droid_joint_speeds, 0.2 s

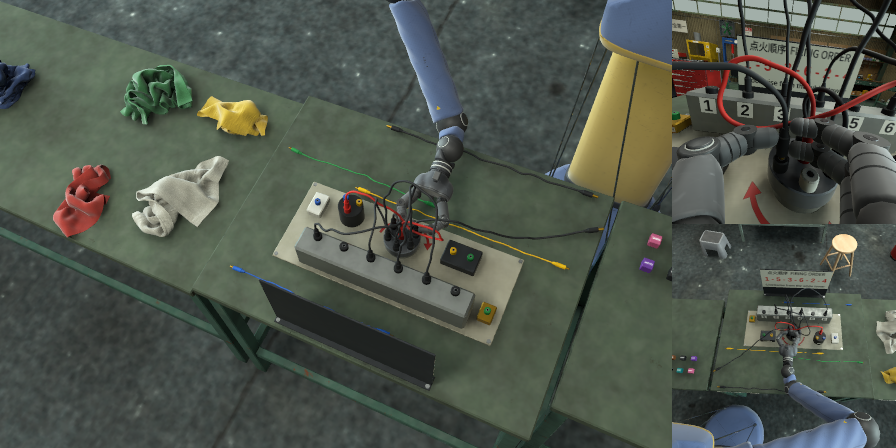R joints 35 63 -97 104 61 -20 143, 735 -415 963, 99 9 -11, 10 -99 6, 11, tips 0 -18 159, 15 16 160, -15 16 160. Torso joints 932. Base. Camera 1504 -37 2623, -36 -31 -88, -50 86 -9

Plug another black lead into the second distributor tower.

[0.04, 0.05, 0.01, 0.08, -0.13, -0.10, 0.02, 0.95, 0.000, 0.009, -0.005, 0.000, -0.011, -0.001, 0.000, -0.007, -0.005, 0.000, 0.000, 0.000, 0.00]
